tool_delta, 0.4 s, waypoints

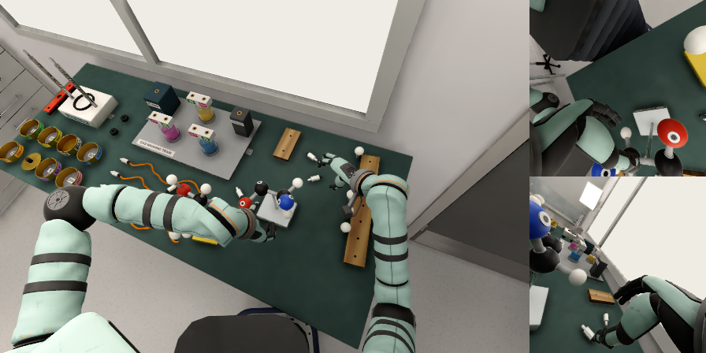R 80 711 365, -34 91 24, -36 -36 86, 53, tips 13 7 105, 18 72 106, 4 72 106. L -92 679 245, 18 61 77, -37 -69 63, 53, tips 12 -7 104, 18 -72 106, 3 -73 105. Base. Camera 850, -11 88 46, 99 13 0

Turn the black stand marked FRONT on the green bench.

R429466511486485491501t500500500i500500500m500500500 L490539533534530523499t500499500i500499500 B500500500
